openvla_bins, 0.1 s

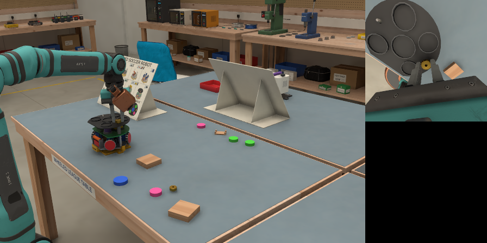R -258 -11 1595, 4 93 35, 99 -8 9, 23. Base. Camera 670, -4 -94 -34

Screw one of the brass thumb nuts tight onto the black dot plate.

128 128 128 128 136 131 0 128 128 128
